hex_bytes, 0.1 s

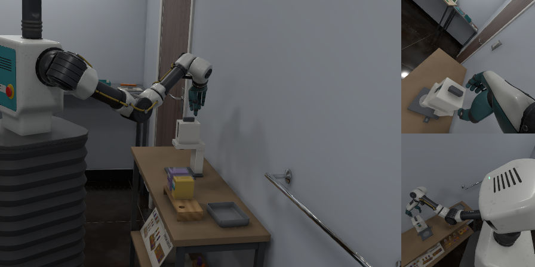R 10 461 2070, 9 99 8, -17 -6 98, 54, tips 15 12 124, 21 81 125, 4 81 125, -12 82 122, -27 84 109. Base. Camera 751, 2 26 97, 100 -8 0

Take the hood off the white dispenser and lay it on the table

81485981780380C7976F6800800800800800800800800800800800800800800800800800800
